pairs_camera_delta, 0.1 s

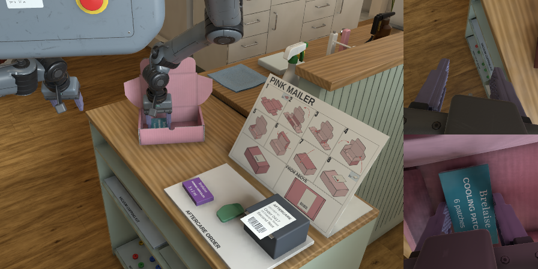R -152 -35 1412, -2 72 69, 99 -6 9, 57. L -405 -89 1219, -5 44 90, 100 -3 7, 56. Base. Camera 801, 1 -83 -56

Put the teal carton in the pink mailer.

R: position x=+0 y=+11 z=+8 rotation rx=+0.2 ry=+0.0 rz=+0.1 grip=-2 | L: position x=+0 y=+0 z=+0
